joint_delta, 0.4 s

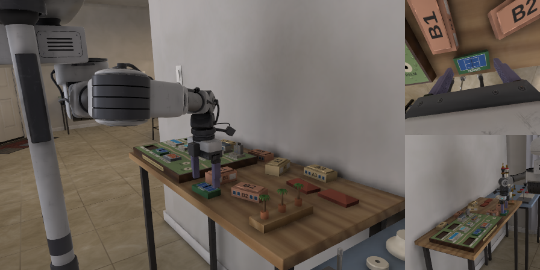R joints 96 95 -97 140 88 -82 40, 517 -140 865, 0 0 -100, 5 -100 0, 93. Torso joints 633. Base. Camera 97 -851 1178, 49 84 -21, 86 -51 -5

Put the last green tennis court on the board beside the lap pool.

R497489475498474507503500 B500500500
